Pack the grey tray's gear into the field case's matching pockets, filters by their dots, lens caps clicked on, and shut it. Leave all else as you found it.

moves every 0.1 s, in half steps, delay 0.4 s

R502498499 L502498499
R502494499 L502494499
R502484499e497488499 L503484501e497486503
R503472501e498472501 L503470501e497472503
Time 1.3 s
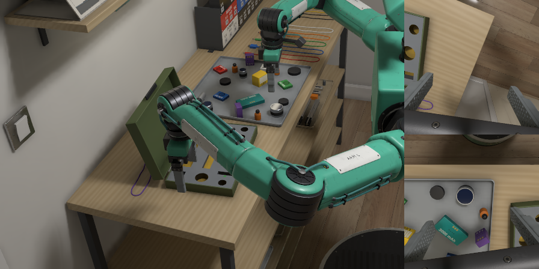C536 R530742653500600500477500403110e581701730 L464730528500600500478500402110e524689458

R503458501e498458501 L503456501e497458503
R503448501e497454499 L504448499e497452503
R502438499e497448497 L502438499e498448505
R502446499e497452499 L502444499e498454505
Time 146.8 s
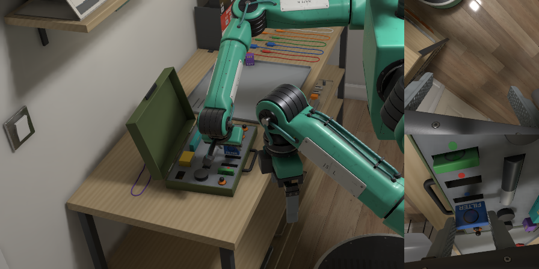C536 R492759592517582555405500530047e514677641 L518695461500600500515500401110e586679411

R503498503
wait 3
R502506499498500501500
R503514497497498503500
R503516497
R502514499e499504492
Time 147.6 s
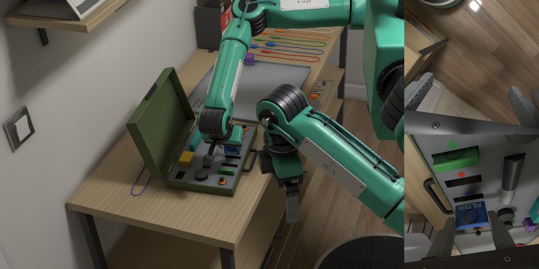C536 R492759592517582555405500530047e514677642 L518695461500600500515500401110e586679411

R501516502
R503520501
R503522501
R503520501
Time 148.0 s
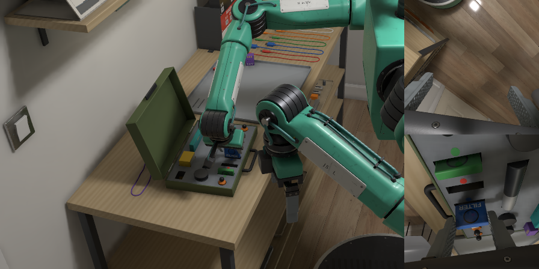C536 R492762591516583554404499529047e514678641 L518695461500600500515500401110e586679411

hold
hold
R501498502
hold
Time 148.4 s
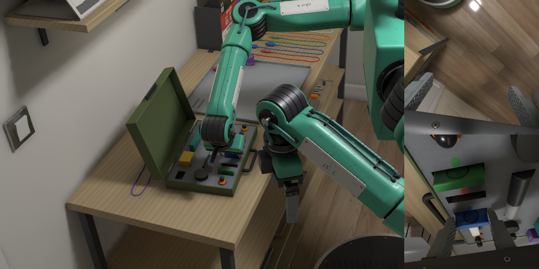C536 R492766591516583554404499529047e514680640 L518695461500600500515500401110e586680411

hold
hold
R503498501500500500510
hold
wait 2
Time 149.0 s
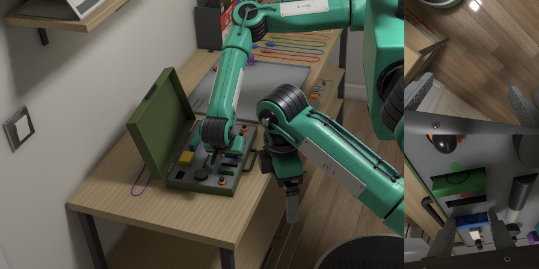C536 R492767591516583554404499529047e514681640 L518695461500600500515500401110e586680411

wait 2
R501472510
R500448525498498501493
R498454566494494502500
R495478608492488501500
R493492632488484502500
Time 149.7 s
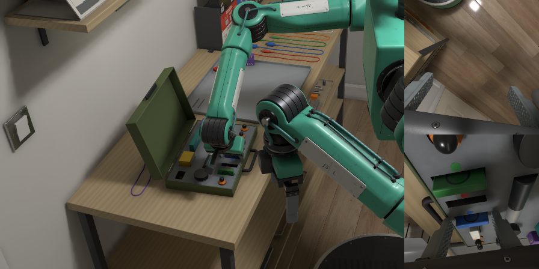C536 R492767591516583554404499529057e514681640 L518695461500600500515500401110e586680411

R494496634486480503500
R495498631485478501500
R494498629485476501500e554480619
R494498629485476501500e564482617
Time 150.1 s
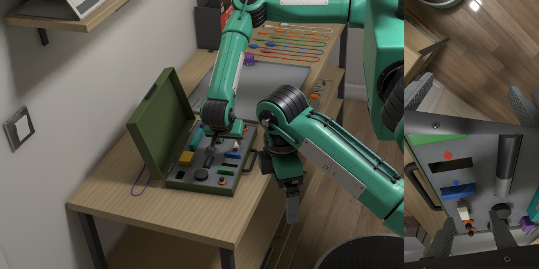C536 R491760604513585552403499525050e516674654 L518695461500600500515500401110e586680411

R494498629483474500500e574488614
R494500629482474498500e583494611
R494498627482474498500e589498603
R494500627482472498500e592502593
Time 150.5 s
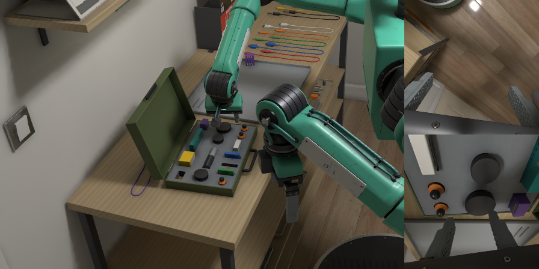C536 R490760631504590544400499509050e526668681 L518695461500600500515500401110e586680411

R494498627482472498500e589504579
R494498627482472496500
R494500627483474495500
R494500627483474495500
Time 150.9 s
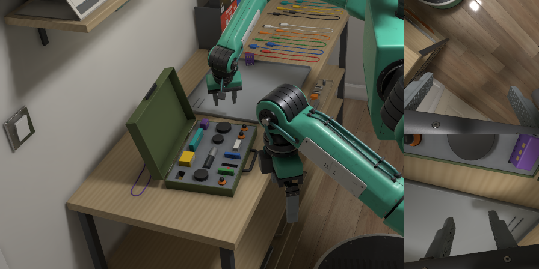C536 R489760658497595532400500490050e544666705 L518695461500600500515500401110e586680411

R494500627485474495500
R492498628485474495500e540512522
R492498630487476494500
R492500630489478493500
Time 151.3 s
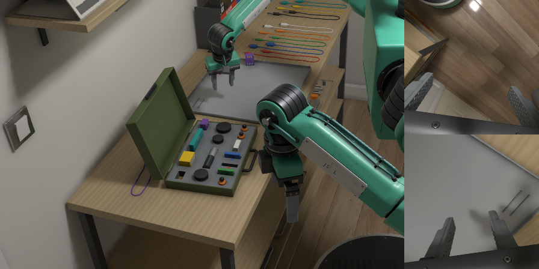C536 R487759685494598519404500471050e563668720 L519695461500600500515500401110e586680411

R493506625489480493500
R495514608492484496500
R496524586495490498500
R497530558499494498500
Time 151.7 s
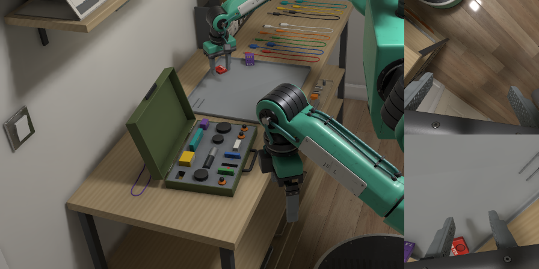C536 R486760712496600507411500454050e574671725 L518695461500600500515500401110e586680411

R499532534499496498500
R499528515
R502522506
R503512501
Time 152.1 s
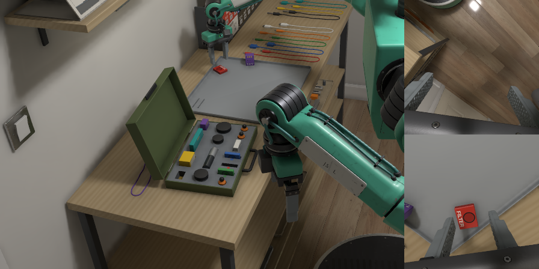C536 R485763735499600500417499444050e573676725 L518695461500600500515500401110e586680411

R502508499e490498495
hold
hold
hold
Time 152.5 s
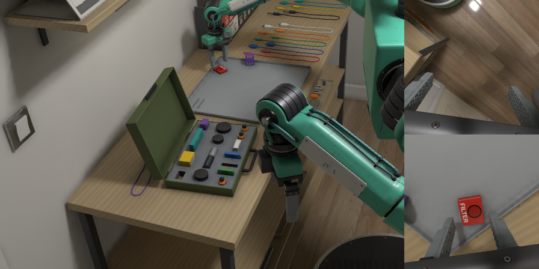C536 R485769740500600499418500443050e570680724 L518695461500600500515500401110e586680411

hold
hold
hold
R501498497
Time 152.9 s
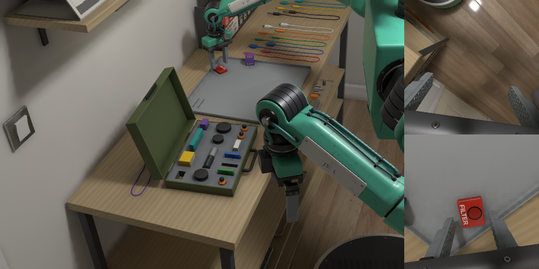C536 R485770740500600500418500443050e569679724 L518695461500600500515500401110e586680411

hold
R501498497
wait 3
R504512499
R506524498501502502500
R506528498
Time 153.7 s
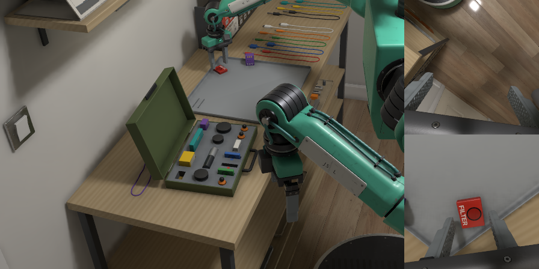C536 R485770740500600500418500443050e569679724 L518695461500600500515500401110e586680411

R504520499
R502510499
hold
hold
R502498499500500500460
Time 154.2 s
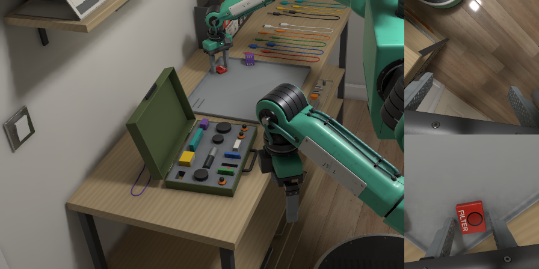C536 R485775739500600500417500444050e569681724 L518695461500600500515500401110e586680411

R502498499500500500460
R502498499500500500463
hold
hold
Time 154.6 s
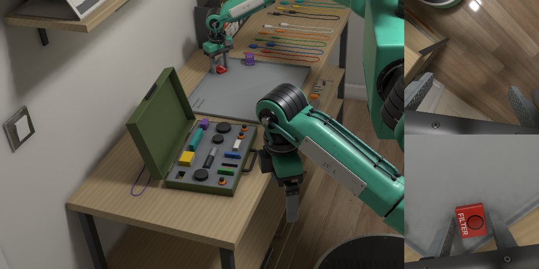C536 R485776739499600500417500444050e569682723 L518695461500600500515500401110e586680411

hold
R504480482
R505464460500502500500
R506468432500504500500
R509488416499504498500
R508500425
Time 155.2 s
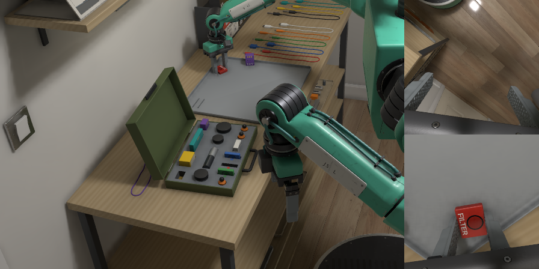C536 R485776739500600500417500444037e569682723 L518695461500600500515500401110e586680411

R506506445500502500500
R505518471
R503526490
R502520499
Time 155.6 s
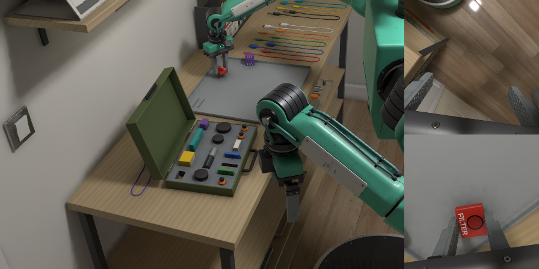C536 R486771727500600500416500445037e571678725 L519695461500600500515500401110e586680411

hold
hold
hold
R503498501500500500511
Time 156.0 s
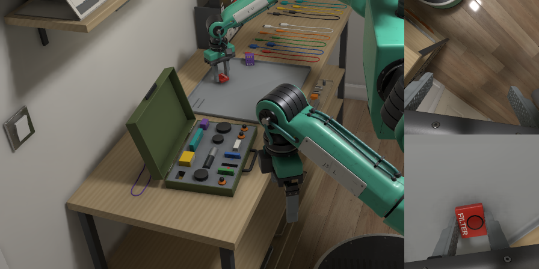C536 R486775719500600500416500446037e570679724 L518695461500600500515500401110e586680411

hold
hold
hold
hold
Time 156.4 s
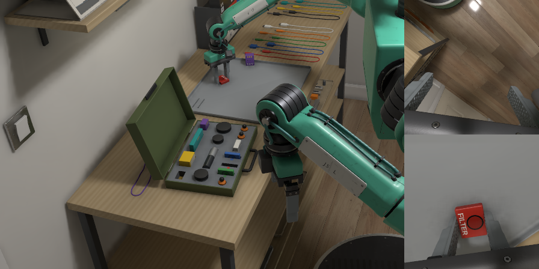C536 R486776719500600500416500446037e570679724 L519695461500600500515500401110e586680411

hold
R500470500503506501500e500482500 Le496498499
R499446498505516502500e508472504
R499450498513534508500e508472504
R501476497522554509512e499478498
R499490498529564509500e484486491
